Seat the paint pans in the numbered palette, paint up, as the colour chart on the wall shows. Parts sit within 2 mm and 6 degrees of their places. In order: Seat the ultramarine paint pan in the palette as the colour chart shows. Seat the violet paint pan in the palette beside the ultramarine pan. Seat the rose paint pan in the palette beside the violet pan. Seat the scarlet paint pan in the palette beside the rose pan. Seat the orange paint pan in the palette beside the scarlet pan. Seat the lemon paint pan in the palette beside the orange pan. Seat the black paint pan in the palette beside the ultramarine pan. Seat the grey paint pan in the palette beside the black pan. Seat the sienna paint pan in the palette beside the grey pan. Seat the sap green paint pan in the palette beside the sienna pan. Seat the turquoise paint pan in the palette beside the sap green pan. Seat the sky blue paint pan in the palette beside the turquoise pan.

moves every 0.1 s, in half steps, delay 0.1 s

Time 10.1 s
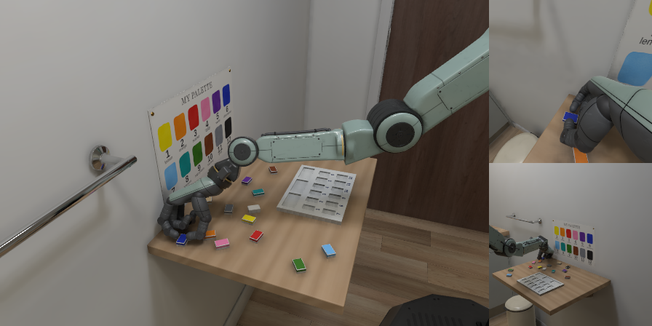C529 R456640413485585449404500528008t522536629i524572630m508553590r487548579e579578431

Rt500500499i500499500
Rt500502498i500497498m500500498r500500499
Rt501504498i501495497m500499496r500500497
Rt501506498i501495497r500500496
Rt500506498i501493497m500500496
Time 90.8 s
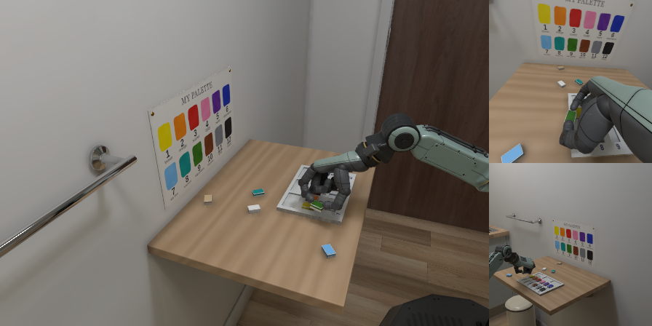C529 R541631432468588466427500569014t522532630i523578631m508554576r486552568e665610424

R539502555500478498500
R539500555502478500500
R537502553502478500500
R533504545500480500500
R527506532500484500500
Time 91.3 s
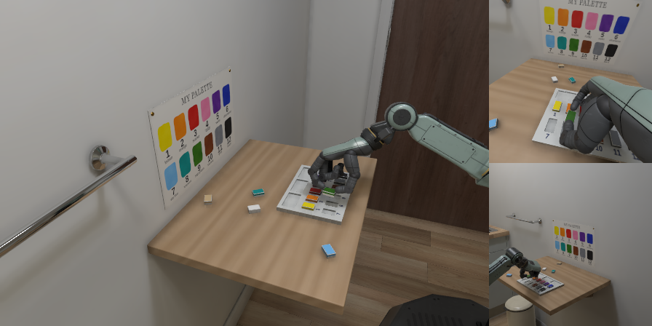C529 R552631447476588460414500551014t522532630i523578631m508554576r486552568e665610419

R515510520
R505512509502496498500
R502510502
R500508500
R500508500
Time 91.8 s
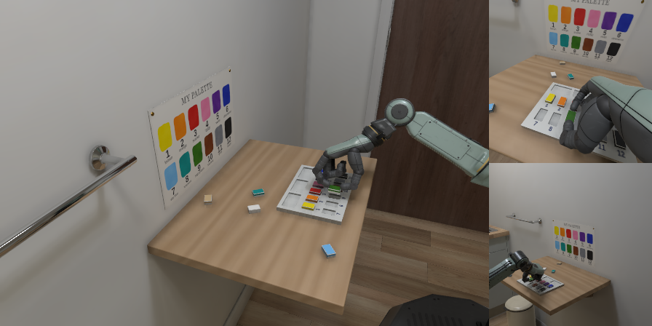C529 R556633453479588458410500544014t522532630i523578631m508554576r486552568e663610419

hold
R500502500
R500502500
hold
hold
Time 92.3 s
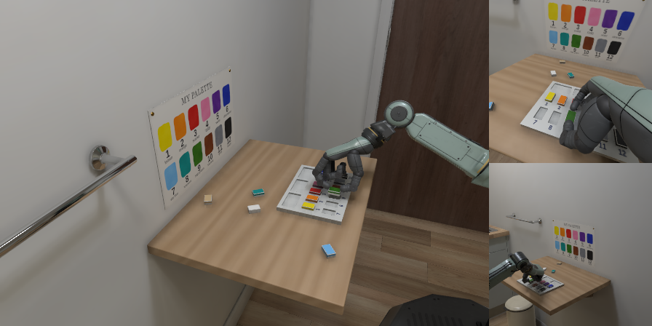C529 R556635453480588458410500544014t522532630i523578631m508554576r486552568e664610418

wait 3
R500504500498498500500
R502508498
R500510500
R500510500
R500508500
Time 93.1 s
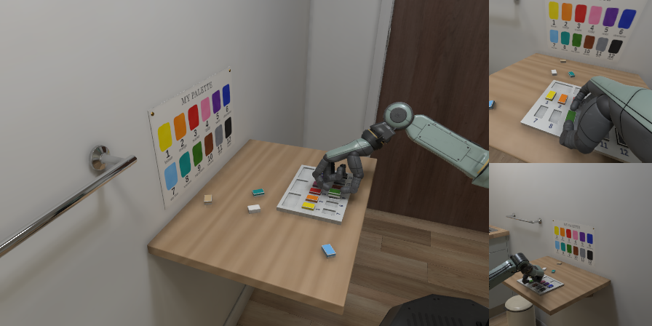C529 R556637452480588457410500543014t522532630i523578631m508554576r486552568e664610418

R502508500
R500506500
R500504500
hold
hold
